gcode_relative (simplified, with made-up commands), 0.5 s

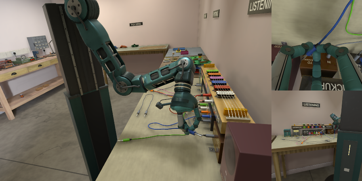R 448 195 110, 18 9 -98, -24 97 4, 6, tips 0 -18 153, 7 4 149, -8 4 150. Base. Camera 763 -252 505, -77 52 -38, 59 80 -10

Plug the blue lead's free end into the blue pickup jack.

G91 G1 X-74.5 Y51.4 Z48.0 A-1.8 B-5.0 C23.6 S0.0
